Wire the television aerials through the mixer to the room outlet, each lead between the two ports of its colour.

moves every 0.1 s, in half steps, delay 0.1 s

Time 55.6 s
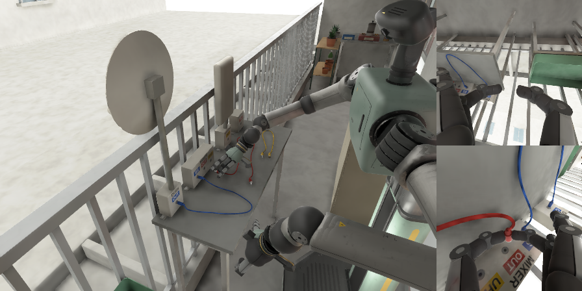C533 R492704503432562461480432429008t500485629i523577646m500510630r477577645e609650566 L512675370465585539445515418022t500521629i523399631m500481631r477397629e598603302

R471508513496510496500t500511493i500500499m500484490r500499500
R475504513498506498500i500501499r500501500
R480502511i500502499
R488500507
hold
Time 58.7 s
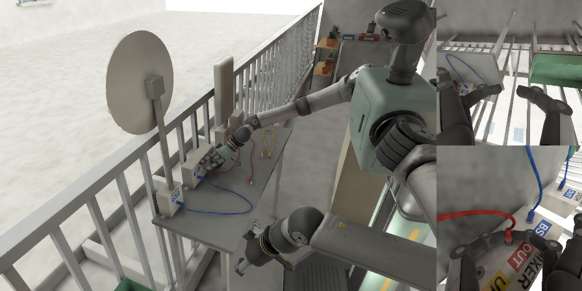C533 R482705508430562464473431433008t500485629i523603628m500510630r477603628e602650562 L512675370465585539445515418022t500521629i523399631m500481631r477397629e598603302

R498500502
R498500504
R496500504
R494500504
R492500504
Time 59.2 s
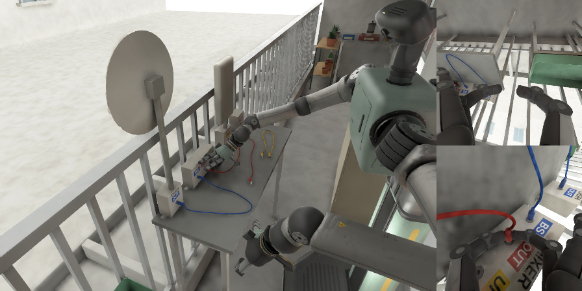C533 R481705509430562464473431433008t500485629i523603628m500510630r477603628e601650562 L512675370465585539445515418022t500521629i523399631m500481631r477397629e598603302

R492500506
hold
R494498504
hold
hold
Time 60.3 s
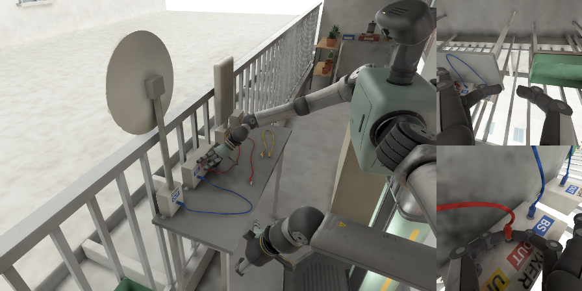C533 R478704510430562464473431433008t500485628i523603628m500511631r477603628e599649561 L512675370465585539445515418022t500521629i523399631m500481631r477397629e598603302

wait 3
R496500502t500506497m500491495
R498502502t500501500m500499500
R500502502t500499500m500501500
R502502500
R506504498t500498500m500502500
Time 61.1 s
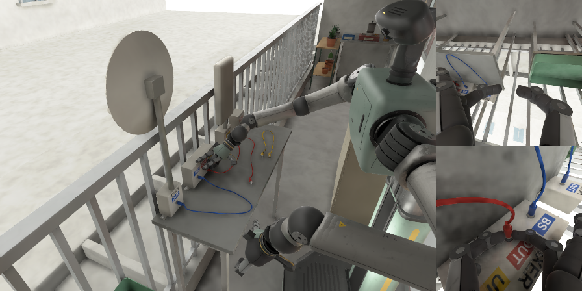C533 R478704511430562464473431433008t500485628i523603628m500511631r477603628e599649561 L512675370465585539445515418022t500521629i523399631m500481631r477397629e598603302

R510504498506500498500t500498500
R514504491531500487500t500494500m500506500
R518504489557500475500t500496500i500500501m500507499
R518502489561502473500t500498500r500500501
R514502491553502477500m500502500e430470461
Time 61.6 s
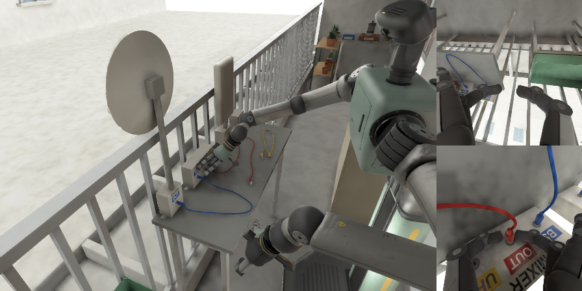C533 R480706510437574479467449420018t500481628i523603628m500516631r477603628e594647559 L512675370465585539445515418022t500521629i523399631m500481631r477397629e598603302

R510500496531502487500
hold
hold
hold
hold
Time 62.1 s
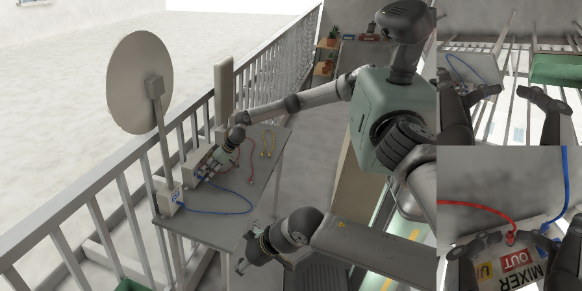C533 R482706509445583500462474411020t500480628i523603629m500518631r477603629e585643554 L512675370465585539445515418022t500521629i523399631m500481631r477397629e598603302

hold
hold
R500504500t500504500m500497500
R498508500t500505500m500495500
Rm500495500
Rt500504500m500495500
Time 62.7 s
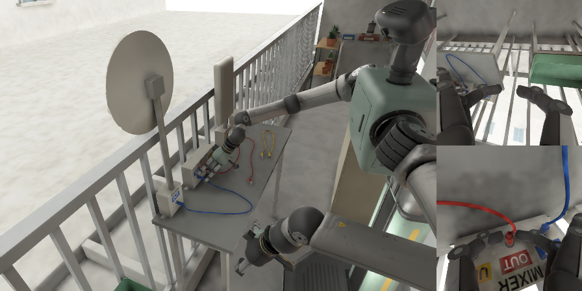C533 R482706509445583499462474411016t500483628i523603629m500516631r477603629e584643553 L512675370465585539445515418022t500521629i523399631m500481631r477397629e598603302

Rm500495500
Rt500503500
Rt500503500m500499500
R500502502t500505497i500498501m500490494r500497503
Rt500507494i500494505m500485490r500494505
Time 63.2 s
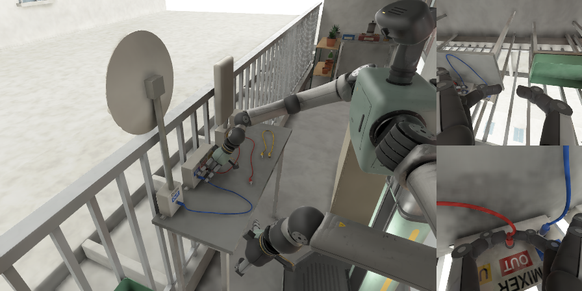C533 R482707509445583499462474411007t500487629i523603629m500511631r477603629e584643553 L512675370465585539445515418022t500521629i523399631m500481631r477397629e598603302

Rt500506495i500494505m500487491r500494505
Rt500507496i500494505m500487493r500494505
Rt500508496i500494505m500486492r500494505
Rt500509495i500493505m500485491r500494505
R500498502t500510495i500493505m500484490r500493505
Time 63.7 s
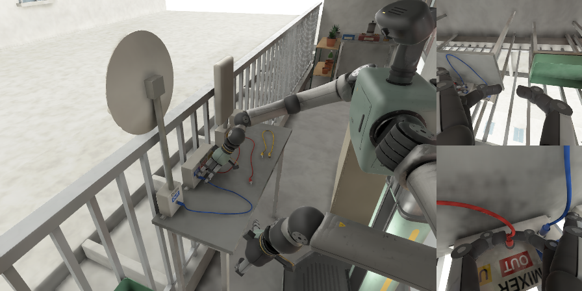C533 R482707509445583499462474411004t500487628i523594636m500509630r477595636e584643553 L512675370465585539445515418022t500521629i523399631m500481631r477397629e598603302

R498496504
R494496504t500509495i500494504m500485491
R492496506t500508496m500487492r500498501
R490496508t500506497m500489494r500498501
R486496511m500490495r500498501
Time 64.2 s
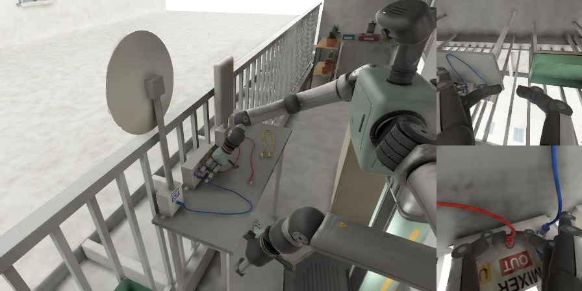C533 R482707509445584499462474411003t500488628i523588640m500509630r477588640e584643553 L512675370465585539445515418022t500521629i523399631m500481631r477397629e598603302

R484494511t500505498i500498501m500491495r500497502
R484494511m500491496r500496502
R485494513t500504498m500492496
R483494513i500496502r500498501
Rr500498501
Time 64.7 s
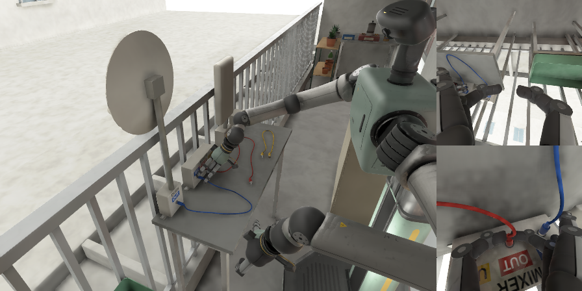C533 R481706509445584499463474411004t500487628i523588640m500509630r477583643e583643553 L512675370465585539445515418022t500521629i523399631m500481631r477397629e598603302

R483494515t500505498i500495503m500491495r500498501
Rt500506498i500495503m500490495
R483494515t500507497m500489494r500498501
Ri500496502
hold
R485494513
R488496511
R494498506i500496502r500499500
R498500502
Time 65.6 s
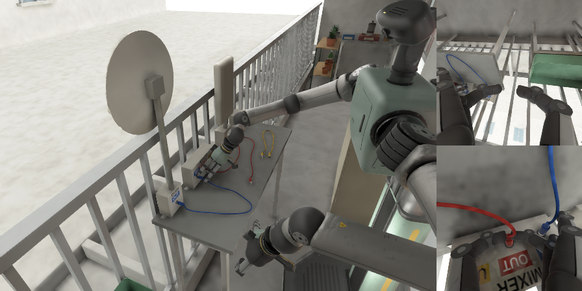C533 R481706509445583499463474411004t500487628i523585642m500509630r477581644e583643553 L512675370465585539445515418022t500521629i523399631m500481631r477397629e598603302

R502502500
R502502500t500506497i500496502r500498501
hold
R502500500t500505498i500496502m500491495
Ri500496502
Rt500503499i500496502m500494497
Rt500502500i500498501m500497499r500502499
R502502500i500500499r500505497
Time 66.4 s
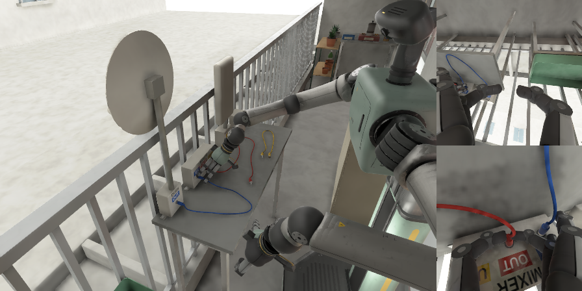C533 R481706509445583499462474411004t500487628i523582643m500509630r477578645e584643553 L512675370465585539445515418022t500521629i523399631m500481631r477397629e598603302

R504502500t500499500i500505497m500500499r500510495
Rt500496500i500513492m500506500r500514492
Rt500493501i500516489m500509500r500517489
R506502500t500493501i500513491m500509500r500515489
Rt500495500i500509493
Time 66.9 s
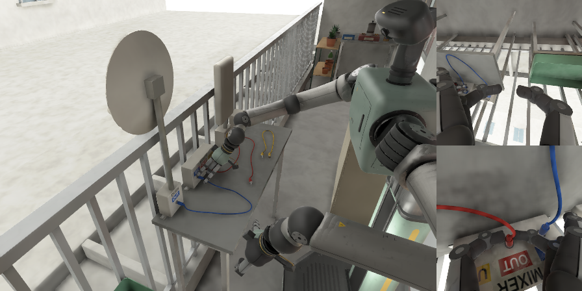C533 R481707509445583499462474411014t500483629i523596635m500515631r477595636e584643553 L512675370465585539445515418022t500521629i523399631m500481631r477397629e598603302

R504498500i500505496r500505495
R506488498m500501500
R512474495500498500500
R524454493502494500500
R534442492502486500500
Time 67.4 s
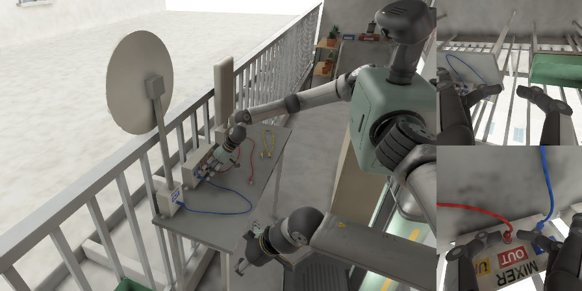C533 R484703508445583499463474411022t500479629i523602630m500519630r477602629e584643554 L512675370465585539445515418022t500521629i523399631m500481631r477397629e598603302

R540460492502468502500
R540488496504452504500
R544502498506444504500
R544502498504442504500
R542500498504442504500
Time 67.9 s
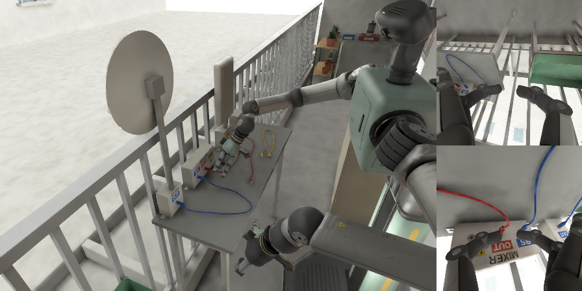C533 R494696506446582482499478402022t500479629i523602629m500519630r477602629e591639563 L512675370465585539445515418022t500521629i523399631m500481631r477397629e598603302

R542498498504442504500
R544494496504442504500
R544494496504444504500
R542496496506442504500
R542500496506442504500
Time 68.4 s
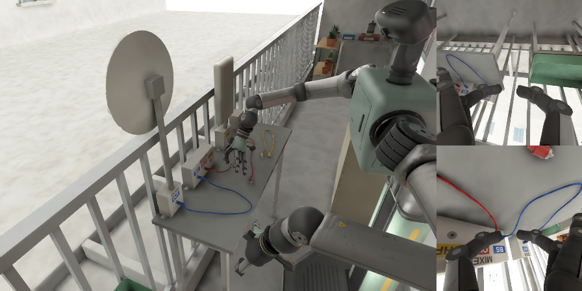C533 R506695504459582460550484415022t500479629i523602629m500519630r477602629e598635570 L512675370465585539445515418022t500521629i523399631m500481631r477397629e598603302

R540504496504444504500
R542508496504444504500
R542510496506444504500
R542510494506442504500
R540510494506442504500
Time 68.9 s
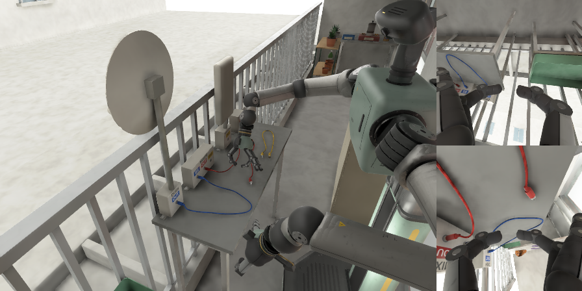C533 R517696503481584448587490452022t500479629i523602629m500519630r477602629e597630572 L512675370465585539445515418022t500521629i523399631m500481631r477397629e598603302

R540512492506442502500e467474490
R540514492506444502500e463464490
R538516494506444504500e465460490
R532524494504450504500e463468484
R524534497504458502500
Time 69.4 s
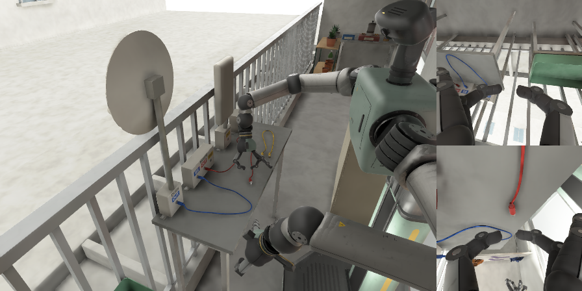C533 R528700501506586450600494503022t500479629i523602629m500519630r477602629e588623569 L512675370465585539445515418022t500521629i523399631m500481631r477397629e598603302

R512536499504472502500
R506532500502482502500
R502520500
R502508500500498500500
hold
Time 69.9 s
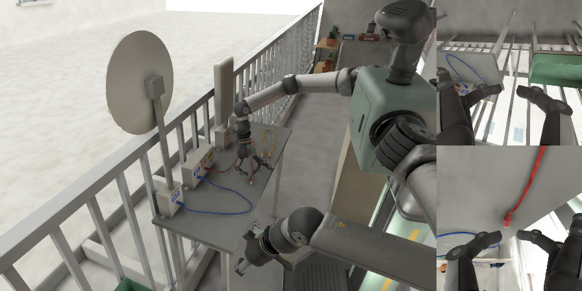C533 R530707501515587453597495522022t500479629i523602629m500519630r477602629e583622565 L512675370465585539445515418022t500521629i523399631m500481631r477397629e598603302

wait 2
R502510496
R502522494
R504534492
R502538494
R502534498
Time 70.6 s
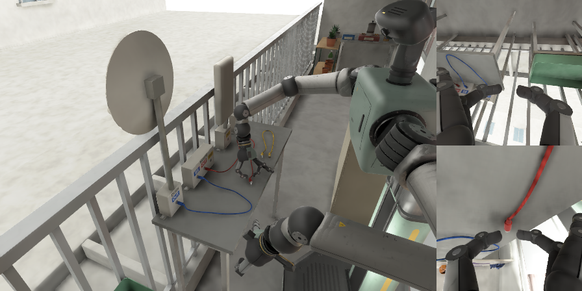C533 R530711499515587453597495522022t500479629i523602629m500519630r477602629e582624563 L512675370465585539445515418022t500521629i523399631m500481631r477397629e598603302

R502526500
R502514502
hold
hold
Rt500501501m500498500
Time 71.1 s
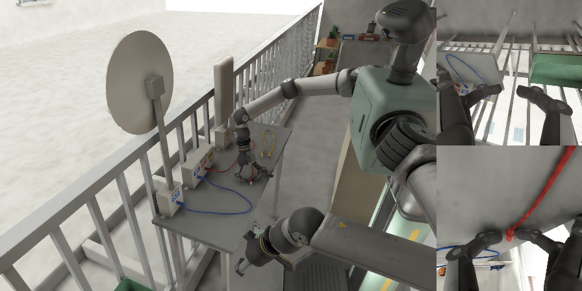C533 R530715499515587454597495522021t500480628i523604628m500519630r477602629e581626561 L512675370465585539445515418022t500521629i523399631m500481631r477397629e598603302

Rt500504501m500495500
hold
Rm500495500
Rt500503501m500495500
Rm500495500
Rt500500501m500501500
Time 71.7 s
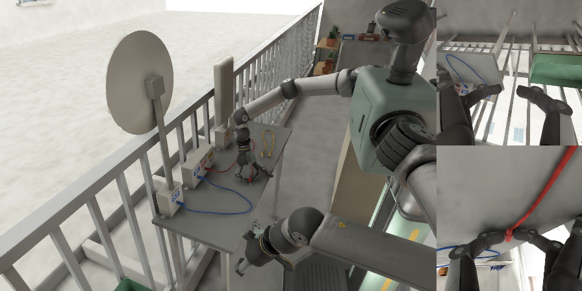C533 R530715499515587454598495522012t500484628i523605627m500513631r477602629e581626561 L512675370465585539445515418022t500521629i523399631m500481631r477397629e598603302

Rt500506497i500495504m500487492r500499501
R506510504500500500500t500514491i500494505m500475481r500497503
Rt500520486m500468472r500495504
Rt500520485i500494505m500470474r500494505
Rt500522485m500469474r500494505
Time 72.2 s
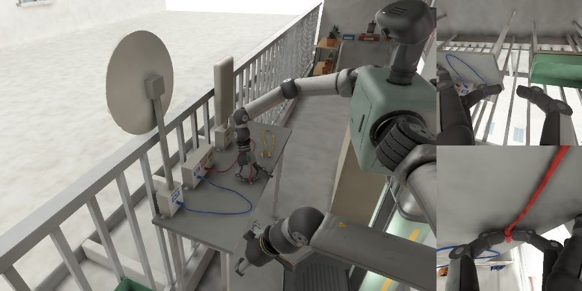C533 R530715499515587454598495521008t500485628i523604628m500510629r477600631e581626561 L512675370465585539445515418022t500521629i523399631m500481631r477397629e598603302

Ri500494505r500494505
Rt500522484m500468473r500493505
Ri500494505r500493504
R504508502r500493504
R504498502r500493504
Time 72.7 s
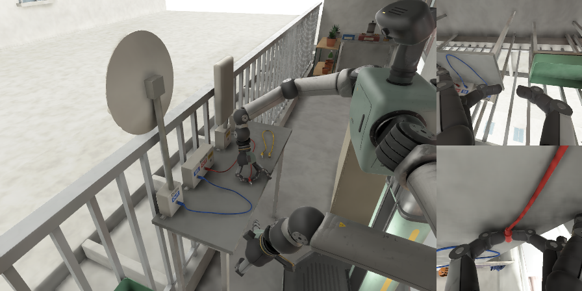C533 R530715499515587454598495521008t500485628i523603628m500510630r477590638e581626561 L512675370465585539445515418022t500521629i523399631m500481631r477397629e598603302

R504484502i500494505r500494504
R502462504498502502500i500494505r500494503
R501448512498508500500t500520484i500494505m500469474r500493503
R497452530498522498500t500518487i500494505m500473479r500493503
R494462550498536496500t500515490i500493505m500477484r500493503
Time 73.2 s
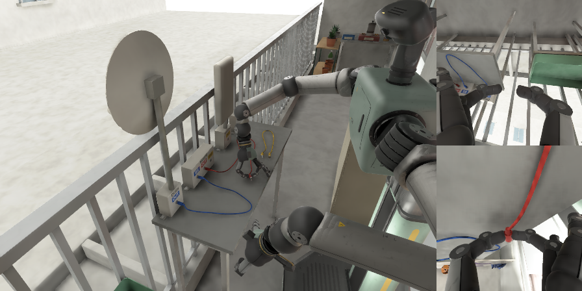C533 R530708500514587453598495519007t500485628i523596634m500510630r477580644e583624564 L512675370465585539445515418022t500521629i523399631m500481631r477397629e598603302

R493470566496546496500t500511493i500493504m500482489r500494503
R492470574496552494500t500510493i500493504m500484490r500497501
R492472574496554494500i500493504r500501500
R491470572496554494500t500511493i500493504
R491472572496554494500i500493504r500503499
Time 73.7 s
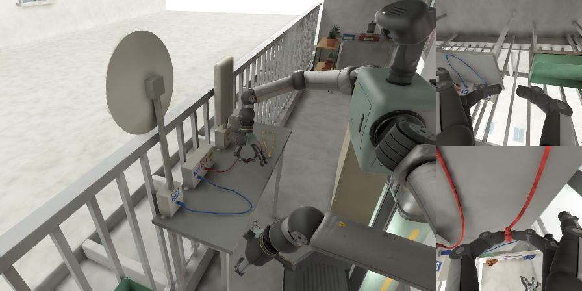C533 R527699517496586448597490477007t500485629i523586640m500510630r477574647e598621576 L512675370465585539445515418022t500521629i523399631m500481631r477397629e598603302

R492470576496556494500i500494503
R496476580496556496500t500512492i500495502m500482489
R504482588496554496500t500511493m500484490
R517496599498552494500
R527506613498552494500r500501500
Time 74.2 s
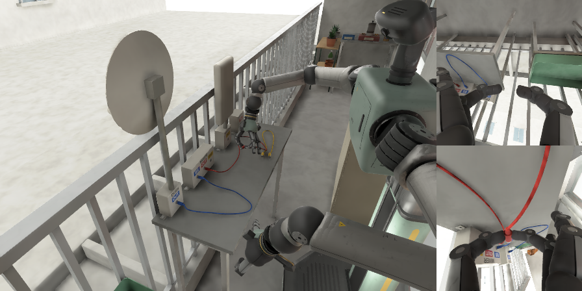C533 R525692538475584453573484433007t500485629i523578645m500510630r477576646e615617584 L512675370465585539445515418022t500521629i523399631m500481631r477397629e598603302

R536508616496552496500
R538500616496550496500
R538496616498550494500
R535496614498548496500t500512492m500483489
R535504614498548496500t500511493m500484491
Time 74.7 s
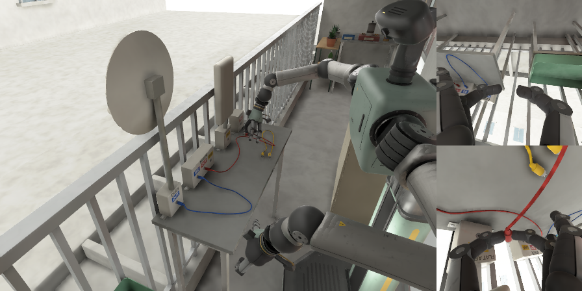C533 R533692569459585466532479408007t500485629i523577645m500510630r477578646e634611589 L512675370465585539445515418022t500521629i523399631m500481631r477397629e598603302

R537516614498550494500
R535530608498548494500
R533540605498546496500t500511492
R527548597498542496500
R520548587498538496500e492508498
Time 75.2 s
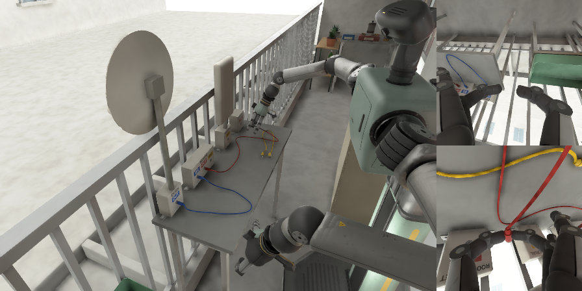C533 R542697600452586484488475404007t500485629i523577645m500510631r477578646e643608589 L512675370465585539445515418022t500521629i523399631m500481631r477397629e598603302

R503540564500530498500t500512491m500483489
R484524545500522498500t500512492
R475516525500514498500t500513491m500481488
R473506515500508500500t500511493m500484491
R478502511
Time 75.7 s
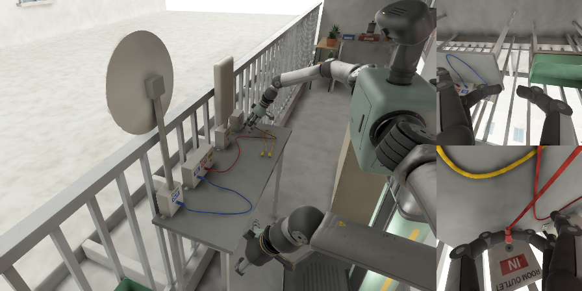C533 R541706616451587494464474410007t500485628i523577645m500510631r477578646e637612589 L512675370465585539445515418022t500521629i523399631m500481631r477397629e598604302

R484500507502502500500
R490500502
hold
hold
hold
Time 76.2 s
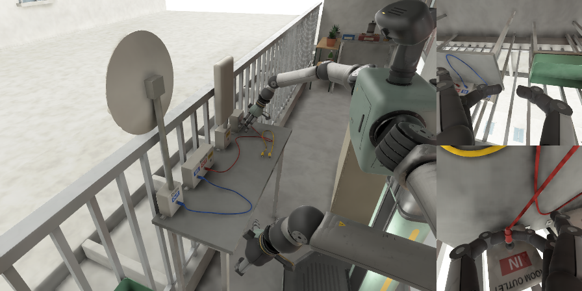C533 R537706618451587496462475411007t500485628i523577645m500510631r477578646e633614588 L512675370465585539445515418022t500521629i523399631m500481631r477397629e598604302

hold
hold
hold
hold
R500500500498498498500
R500500500498498496500
